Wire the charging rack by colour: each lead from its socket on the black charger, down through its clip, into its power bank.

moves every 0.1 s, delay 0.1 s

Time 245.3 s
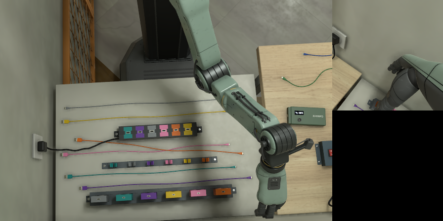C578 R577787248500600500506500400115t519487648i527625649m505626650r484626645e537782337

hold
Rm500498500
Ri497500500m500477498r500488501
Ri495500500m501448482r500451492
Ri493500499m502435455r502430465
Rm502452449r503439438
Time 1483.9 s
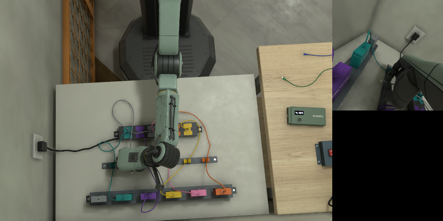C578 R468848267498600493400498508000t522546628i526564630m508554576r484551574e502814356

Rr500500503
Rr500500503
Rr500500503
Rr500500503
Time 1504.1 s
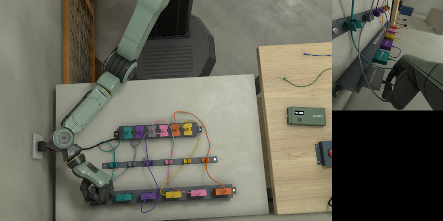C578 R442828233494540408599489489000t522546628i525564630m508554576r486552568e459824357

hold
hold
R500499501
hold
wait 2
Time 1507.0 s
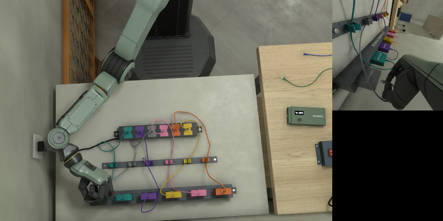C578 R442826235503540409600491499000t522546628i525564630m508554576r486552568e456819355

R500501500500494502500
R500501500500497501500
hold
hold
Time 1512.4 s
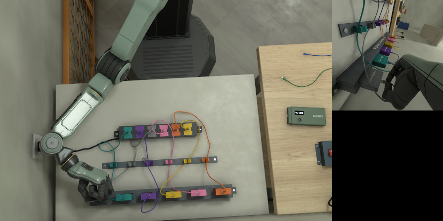C578 R442827235510540409599491507000t522547628i525564630m508554576r486552568e453815353

hold
R500501500501500500500t502509496i502490495
Rt502510495i502489494
R500501499502500500500
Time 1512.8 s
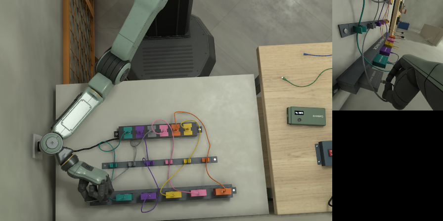C578 R442827235510540409599491507000t522547628i525564630m508554576r486552568e453814353

hold
R500502500502500500500
R500502500502500500500
R500502500502500500500
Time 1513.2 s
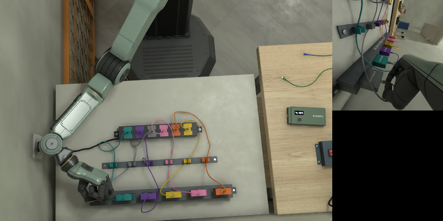C578 R442827235510543410599490507000t521547627i525564630m508554576r486552568e453813352

hold
hold
hold
hold
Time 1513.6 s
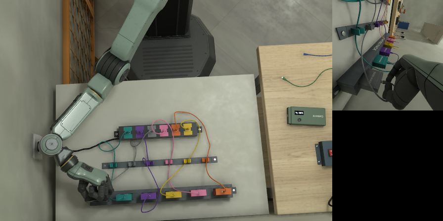C578 R442827235510544411599490507000t521547627i525564630m508554576r486552568e453813352

R499502499
hold
hold
R498502499
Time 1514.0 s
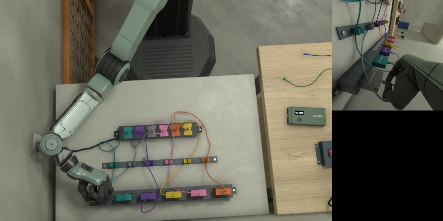C578 R442827235510544411599490507000t521547627i525564630m508554576r486552568e453813352

hold
hold
hold
R498502500
hold
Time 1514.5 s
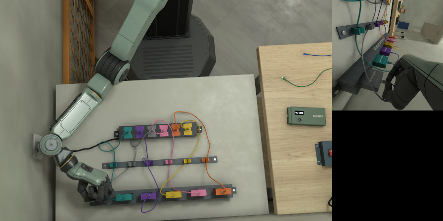C578 R442827235510544411599490507000t521547627i525564630m508554576r486552568e453812352

hold
hold
R499503499501500500500t503511494i503488493
R499503499502500499500
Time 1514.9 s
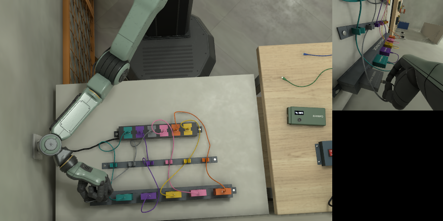C578 R442828235510545411599490506000t521547627i525564630m508554576r486552568e453812351

R499503499502500499500
R499503499502500499500
R499503500502500498500
R499503500502500498500
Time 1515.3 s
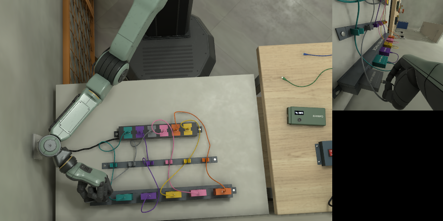C578 R442828235511547412599487506000t521547627i525564630m508554576r486552568e452810351

R499504499502500498500
R499504499
R499504499501500499500
hold
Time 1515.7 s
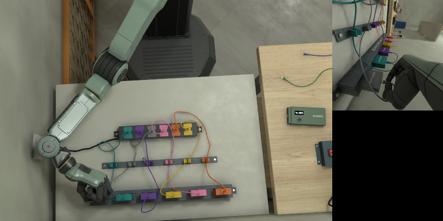C578 R442828235512548413599485506000t521547627i525564630m508554576r486552568e452808350

hold
R499504500500500501500
Rt503512495
Ri503487493
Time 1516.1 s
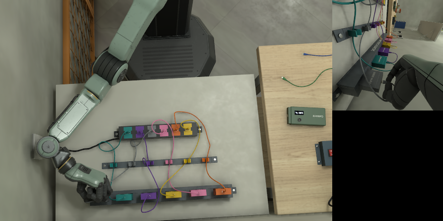C578 R442828235512549413599486506000t521547627i525564630m508554576r486552568e452808350

R500505500500500501500
Rt503512494
hold
R499505499
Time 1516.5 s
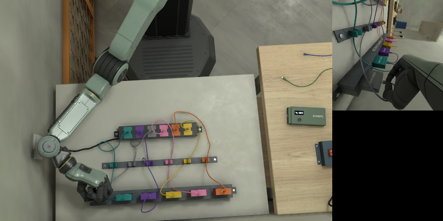C578 R442828235512549413599487506000t521547627i525564630m508554576r486552568e452809350

R498505500500500499500
hold
R499505500500500501500
R500505499500500503500
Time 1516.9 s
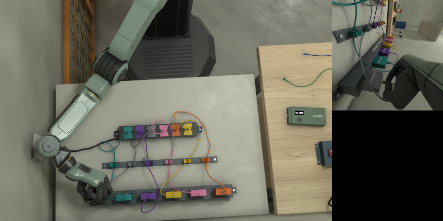C578 R442828235512548413599486506000t521548627i525564630m508554576r486552568e452809350

R500505499500500504500
R500505498
hold
R498505498500500498500
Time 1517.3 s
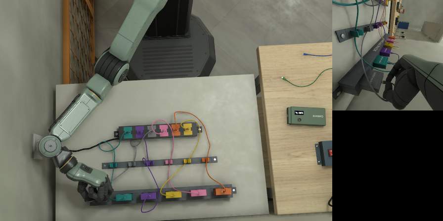C578 R442828235510549413599490506000t521548627i525564630m508554576r486552568e453810350

R498505499501500497500
R497505499501500496500
R497505499500500496500
R498505500
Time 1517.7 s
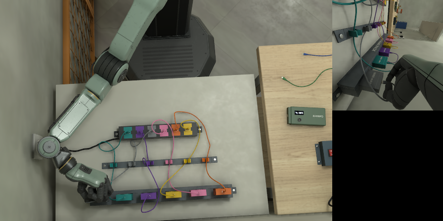C578 R442828235513549414599485506000t520548627i525564630m508554576r486552568e451808350

R499505500500500501500
R499505500500500502500
R499505500500500502500
hold
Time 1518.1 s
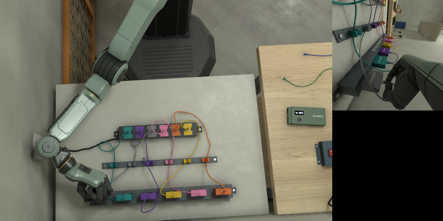C578 R442828235512549414599486506000t521548627i525564630m508554576r486552568e452809350

hold
R499505499
hold
hold
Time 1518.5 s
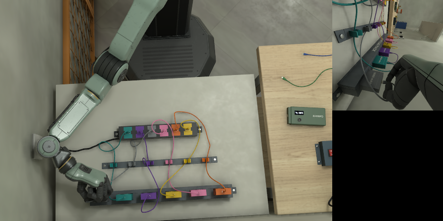C578 R442828235512549414599487506000t521548627i525564630m508554576r486552568e452809350

Rt504513494i503486492
R498505499501501499500i503485491
hold
R498506499501501499500
